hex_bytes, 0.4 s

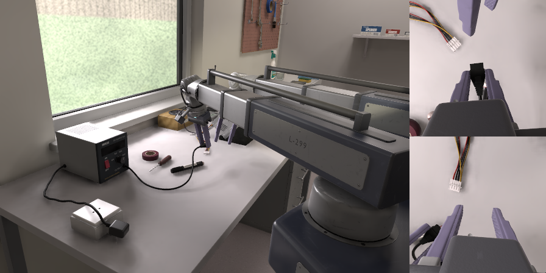R 87 423 1117, -20 98 0, 98 20 9, 44. L 15 415 1056, 22 95 24, 74 0 -67, 22. Camera 494, 1 35 94, 100 -3 0

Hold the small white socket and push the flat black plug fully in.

8ED63E8536C85D69827338317127E09268A7503FFF
